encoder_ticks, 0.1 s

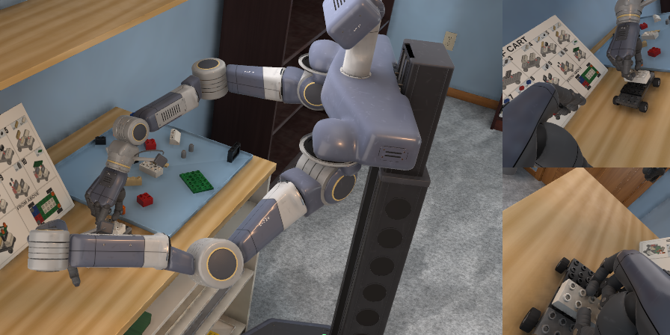R joints 11 79 -94 63 98 -45 -24, 556 84 64, -1 2 -100, 35 94 2, 8, tips 17 31 106, 18 62 108, 6 45 63, -10 43 56, -22 41 51. L joints 42 73 -38 33 90 -101 -67, 583 337 170, -11 -34 -94, -50 83 -24, 96, tips 15 12 123, 21 -106 124, 4 -106 125, -13 -107 122, -28 -104 102. Torso joints 487. Base. Camera 258 1388 1098, -1 -85 -53, -99 -5 11
2168,2952,974,2761,3160,1531,1780,8,17,31,106,18,62,108,6,45,63,-10,43,56,-22,41,51,2523,2884,1621,2425,3076,896,1285,96,15,12,123,21,-106,124,4,-106,125,-13,-107,122,-28,-104,102,487,0,0,2048

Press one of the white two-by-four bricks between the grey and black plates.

2165,2940,972,2754,3150,1544,1774,0,18,39,103,20,52,104,6,45,64,-10,42,57,-22,41,51,2523,2883,1621,2426,3076,896,1286,96,15,12,123,21,-106,124,4,-106,125,-13,-107,122,-28,-104,102,487,0,0,2048
